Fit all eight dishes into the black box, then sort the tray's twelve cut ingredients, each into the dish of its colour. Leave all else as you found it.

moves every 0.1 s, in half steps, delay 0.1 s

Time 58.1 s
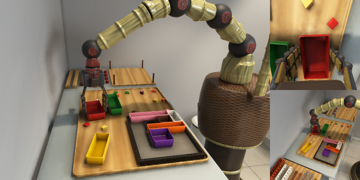C523 R455615470499600500407499464078e547499496

R503496503500500500493
R504496501500500500504
hold
hold
hold
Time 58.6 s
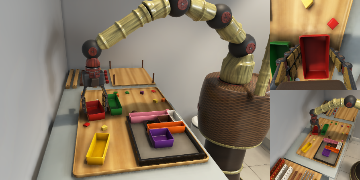C523 R455615470499600500407499464077e547499496

R502496502
hold
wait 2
R504482501
R504468501
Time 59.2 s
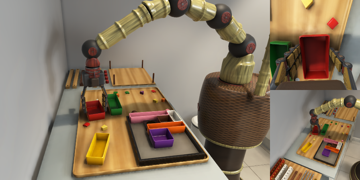C523 R455615470499600500407499464077e547500496

R502452500
R506448501
R520444492
R537442480
